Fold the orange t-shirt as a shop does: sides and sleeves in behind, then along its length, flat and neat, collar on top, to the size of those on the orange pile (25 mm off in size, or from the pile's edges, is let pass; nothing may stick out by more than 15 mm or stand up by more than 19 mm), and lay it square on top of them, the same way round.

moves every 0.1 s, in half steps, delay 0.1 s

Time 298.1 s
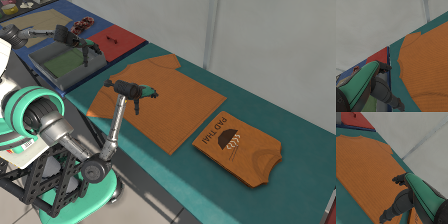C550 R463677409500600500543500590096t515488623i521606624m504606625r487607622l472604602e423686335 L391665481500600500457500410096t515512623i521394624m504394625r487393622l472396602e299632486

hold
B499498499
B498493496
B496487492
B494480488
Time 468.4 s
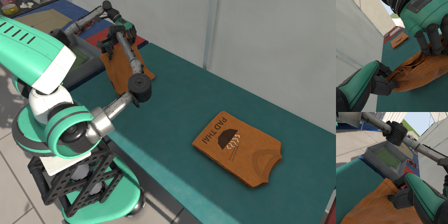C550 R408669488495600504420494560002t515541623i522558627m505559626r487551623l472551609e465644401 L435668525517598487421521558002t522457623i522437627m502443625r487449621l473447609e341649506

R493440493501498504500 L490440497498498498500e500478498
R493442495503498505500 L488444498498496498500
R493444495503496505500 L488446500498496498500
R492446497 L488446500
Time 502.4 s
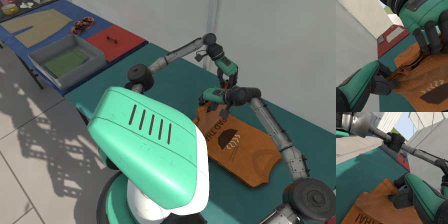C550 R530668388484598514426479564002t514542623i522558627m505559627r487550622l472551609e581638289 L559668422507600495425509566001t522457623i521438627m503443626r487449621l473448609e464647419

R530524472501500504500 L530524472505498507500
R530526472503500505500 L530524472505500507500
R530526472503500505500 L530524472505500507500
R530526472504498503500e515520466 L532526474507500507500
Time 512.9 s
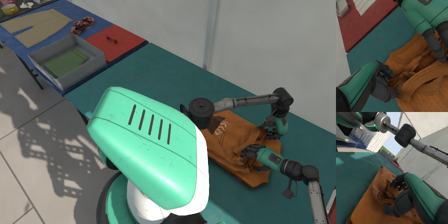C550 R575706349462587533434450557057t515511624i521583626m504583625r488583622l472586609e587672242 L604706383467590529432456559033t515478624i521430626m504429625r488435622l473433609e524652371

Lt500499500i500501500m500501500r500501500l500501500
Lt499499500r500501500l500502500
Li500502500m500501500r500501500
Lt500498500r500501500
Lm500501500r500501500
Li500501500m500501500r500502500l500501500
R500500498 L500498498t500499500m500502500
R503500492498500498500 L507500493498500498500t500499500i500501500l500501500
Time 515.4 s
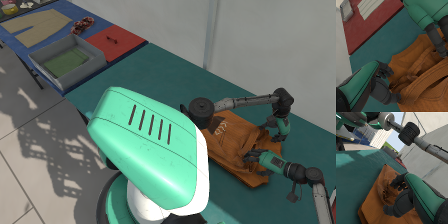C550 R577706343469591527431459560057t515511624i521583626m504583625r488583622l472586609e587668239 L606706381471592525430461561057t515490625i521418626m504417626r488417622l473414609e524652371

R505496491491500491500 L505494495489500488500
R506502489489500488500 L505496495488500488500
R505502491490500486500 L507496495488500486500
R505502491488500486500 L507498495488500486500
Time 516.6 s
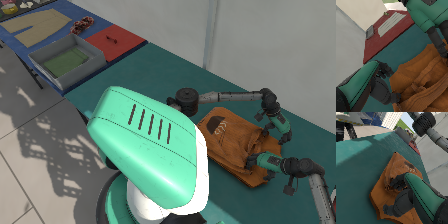C550 R582709337495600504425493565057t515511624i521583626m504583625r488583622l472586609e589661240 L612707376499600501424499565057t515490625i521418626m504417626r488417622l473414609e512658391

R509498491491500489500 L514506488489500488500
R509500491491500491500 L518504484489500490500
R509500491491500493500 L518504484491500491500
R509498493493500493500 L516502486493500491500
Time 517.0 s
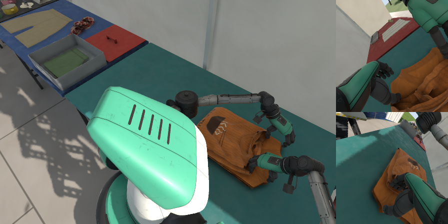C550 R584709335503600498424504565057t515511624i521583626m504583625r488583622l472586609e589659241 L615708373507600493425510565057t515490625i521418626m504417626r488417622l473414609e512662392

L509500491
hold
hold
hold
R500500500
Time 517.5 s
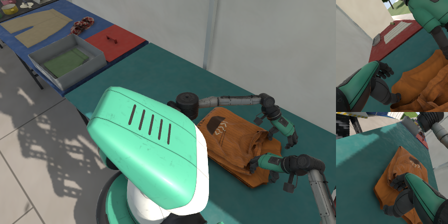C550 R585709335505600495424507565057t515511624i521583626m504583625r488583622l472586609e589658241 L617709372510599491425514565057t515490625i521418626m504417626r488417622l473414609e512663390

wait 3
R497500495
R495500489500500498500e499492492
R494500487
R492498485498500498500
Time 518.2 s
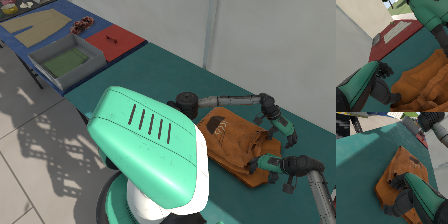C550 R585709333506600495425507565057t515511624i521583626m504583625r488583622l472586609e589658240 L617709372510599491425514565057t515490625i521418626m504417626r488417622l473414609e512663391

R490500484
R492500485498500498500
R490500482 L500496500
R489498480 L500490498498500498500
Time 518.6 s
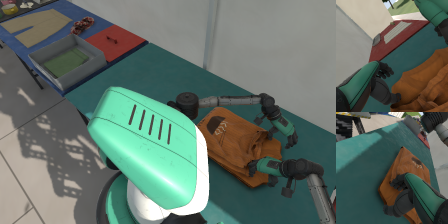C550 R583709330507600494425509565057t515511624i521583626m504583625r488583622l472586609e589657238 L617708372510599491425514565057t515490625i521418626m504417626r488417622l473414609e512663391

R487498478 L500486498
R487498478498500500500 L500486500498500498500e497490506
R487500480 L502486502498500498500
R486500482498500498500 L502484502
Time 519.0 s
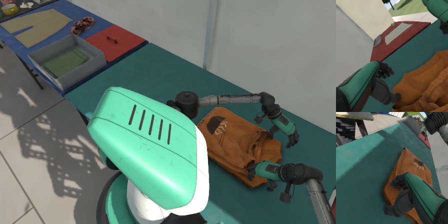C550 R580709326508600494425510565057t515511624i521583626m504583625r488583622l472586609e588657233 L617706372511599490425515565057t515490625i521418626m504417626r488417622l473414609e512662391

R486496484 L502484502498500498500
R488490486498500498500 L500482502499500496500
R487480490496500497500 L499484504497498495500
R487474494497500495500 L499484504
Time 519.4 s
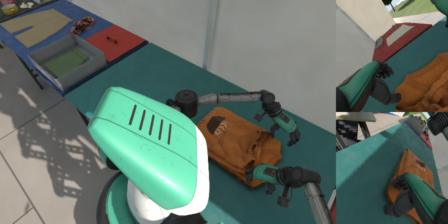C550 R578708323509599493425512565057t515511624i521583626m504583625r488583622l472586609e586657230 L617703372514598489426518565057t515490625i521418626m504417626r488417622l473414609e512661392

R488472498497500495500 L499486504496500497500
R489474505496500497500 L497484506
R488476511496500497500 L493486509498500498500
R490476517e507482523 L490484511499500496500
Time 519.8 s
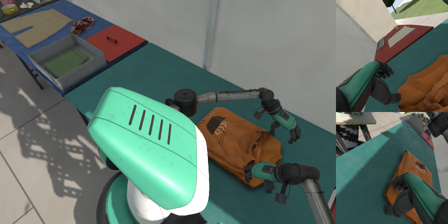C550 R576703323512599490425515565057t515511624i521583626m504583625r488583622l472586609e587655231 L617700373515598487426520564057t515490625i521418626m504417626r488417622l473414609e511661393

R489476523498500498500 L486486514497500495500
R488476525497500495500 L484486514
R488480525497500495500 L484488516496500497500
R490484527 L484488516
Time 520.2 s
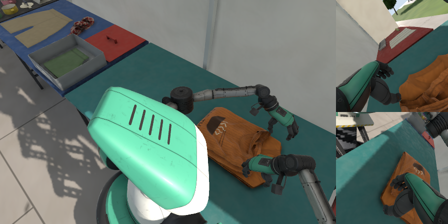C550 R574698327514598488426519564057t515511624i521583626m504583625r488583622l472586609e588652235 L615697376517597485426523564057t515490625i521418626m504417626r488417622l473414609e507661397

R490490525498500498500 L481492518496500497500
R490492525497500495500 L482494516496500497500
R490494525 L484498514
R492496525498500498500 L486498514498500498500
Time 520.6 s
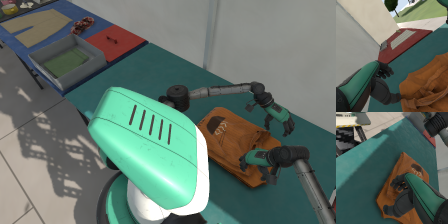C550 R572696332517598486426522564057t515511624i521583626m504583625r488583622l472586609e590650242 L611696379520597483427526563057t515490625i521418626m504417626r488417622l473414609e503662401

R491498523498500498500 L486498512498500498500
R491498521498500498500 L486498514498500498500
R493498521498500498500 L484498512498500498500e484498512
R493498523498500498500 L484500512e484498512
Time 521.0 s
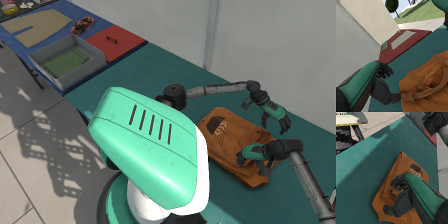C550 R570696337518597485427523564057t515511624i521583626m504583625r488583622l472586609e590649247 L609695382521596482427528563057t515490625i521418626m504417626r488417622l473414609e500663403

R493498523498500498500 L486500512498500498500e484500510
R493500521498500498500 L488502512
R493498519498500498500 L488498512498500498500
R494500517498500498500 L487500508
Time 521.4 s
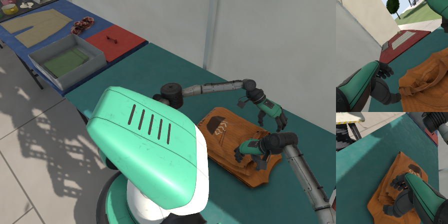C550 R569696341519597483427525563057t515511624i521583626m504583625r488583622l472586609e591648253 L606695384522596481427529562057t515490625i521418626m504417626r488417622l473414609e497663405

R494498517498500498500 L489498509
R496498518 L491498509
R496500516500500498500 L491498507498500498500
R496500512500500498500 L491500507
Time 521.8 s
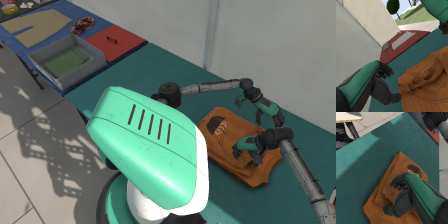C550 R568695345520596482427527563057t515511624i521583626m504583625r488583622l472586609e591648258 L604695386523595481428530562057t515490625i521418626m504417626r488417622l473414609e494663407

R497500508
hold
hold
hold
R500504500 L500506500
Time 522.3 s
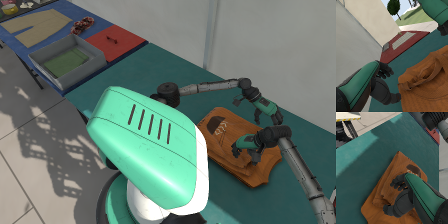C550 R568696346521596482428528563057t515511624i521583626m504583625r488583622l472586609e590648259 L603695387524595480428531562057t515490625i521418626m504417626r488417622l473414609e493664408

R502510500 L500512500
R506516501 L500516498500502500500
R508520499 L500518498
R508522499 L500522498
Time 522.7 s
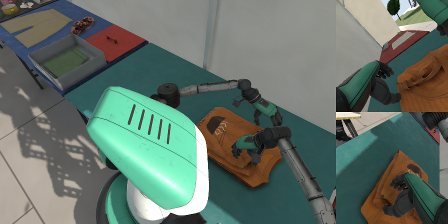C550 R568697346521596482428528563057t515511624i521583626m504583625r488583622l472586609e591649259 L603697387524595480428531562057t515490625i521418626m504417626r488417622l473414609e493665407

R506522501 L500524498
R506522501 L502522498
R506522501498500500500 L502520500500500502500
R506518501 L500518500
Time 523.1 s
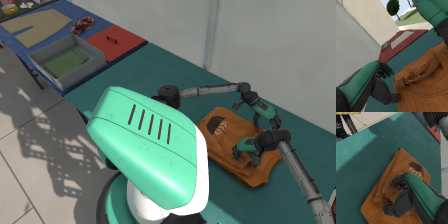C550 R570702346521596482427527563057t515511624i521583626m504583625r488583622l472586609e591651259 L603702386524595480428531562057t515490625i521418626m504417626r488417622l473414609e494668407

R504514501e500498500 L500514498
L500508498
hold
hold
